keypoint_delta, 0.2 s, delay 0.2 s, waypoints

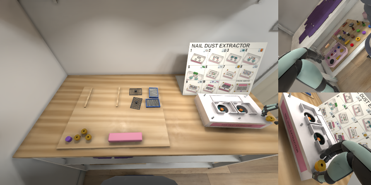R 589 427 221, 0 100 0, -45 0 89, 33, tips 13 17 104, 20 63 106, 5 62 105. L -333 840 -104, 0 100 0, 0 0 -100, 81, tips 13 10 103, 18 -89 104, 3 -89 105. Base. Head 0 38. Camera 1310, 0 75 66, 100 0 0

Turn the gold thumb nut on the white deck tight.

R499501499497499504503499495t500504500i500494500m500496500 L498501500502499500502499500 B500500499 E496499
